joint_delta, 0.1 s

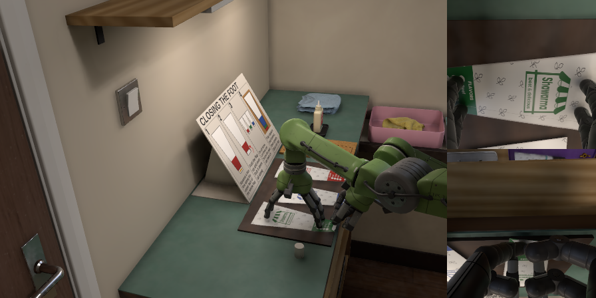R joints -26 -14 12 124 129 115 74, 448 -82 800, 50 0 -86, 0 100 0, 0, tips 0 0 147, 18 11 108, -18 11 108, -18 -11 108. L joints -30 29 37 34 137 123 -15, 564 -80 800, 0 0 -100, 100 -4 0, 126, tips 18 74 147, 18 -74 147, -18 -74 147, -18 74 147. Torso joints 635. Base. Camera 344 958 1572, 33 -82 -46, -94 -34 -6

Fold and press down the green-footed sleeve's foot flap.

R508493508510496516482500t501500500i500500500m500500500r500500500 L498490501510502492507500i500503500m500504502r500501500 B500500500
